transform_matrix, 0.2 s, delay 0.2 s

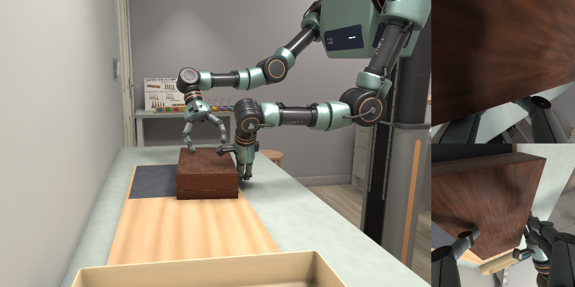R 566 7 111, -20 53 -82, -94 12 31, 84, tips 0 -49 145, 12 52 147, -12 52 146. L 472 87 27, -7 -53 -85, 2 -85 53, 0, tips 0 7 145, 12 -1 146, -12 -2 146. Base. Camera 725 1083 348, -17 -96 -21, -99 17 0
right matrix: -0.261 -0.944 -0.201 0.566 -0.838 0.118 0.533 0.007 -0.479 0.308 -0.822 0.111; gripper: 0.084; thumb: 0.000 -0.049 0.145; index: 0.012 0.052 0.147; middle: -0.012 0.052 0.146
left matrix: 0.998 0.020 -0.066 0.472 -0.018 -0.851 -0.525 0.087 -0.067 0.525 -0.848 0.027; gripper: 0.000; thumb: 0.000 0.007 0.145; index: 0.012 -0.001 0.146; middle: -0.012 -0.002 0.146
base: 0.000 0.000 0.000

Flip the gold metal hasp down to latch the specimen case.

right matrix: -0.276 -0.933 -0.233 0.562 -0.839 0.116 0.531 0.007 -0.468 0.342 -0.815 0.107; gripper: 0.094; thumb: 0.000 -0.059 0.145
left matrix: 0.998 0.020 -0.061 0.466 -0.015 -0.850 -0.526 0.087 -0.063 0.526 -0.848 0.034; thumb: 0.000 0.005 0.144; middle: -0.012 -0.001 0.145
